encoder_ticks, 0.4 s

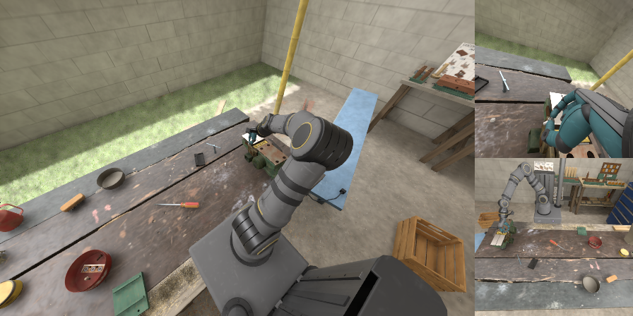R joints 97 30 53 112 -2 22 -8, 402 -287 981, 10 31 -94, 79 -60 -12, 2, tips 15 27 91, 16 47 92, 5 36 57. Torso joints 592. Base. Head -38 52. Camera -2 111 1558, 49 -39 -78, -62 -78 0
3156,2385,2654,3327,2023,2297,1961,2,15,27,91,16,47,92,5,36,57,592,0,0,2048,1612,2634

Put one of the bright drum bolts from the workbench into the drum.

3202,2546,2716,3189,1964,2463,1808,0,15,30,90,16,44,91,5,36,57,593,0,0,2048,1613,2634
